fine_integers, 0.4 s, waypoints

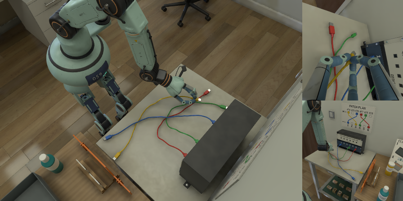R 553 181 77, 75 37 -55, 63 -65 41, 4, tips 0 -14 145, 2 1 140, -12 8 146. Base. Camera 825 -349 1016, -38 35 -86, 74 67 -5
55323,18134,7722,24179,12989,14739,380,0,-1366,14520,163,89,14008,-1178,789,14553,0,0,0

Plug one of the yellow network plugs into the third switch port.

60593,10720,7475,24510,8823,14179,765,0,715,13239,-938,-509,13207,1122,-1311,12453,-2,0,0
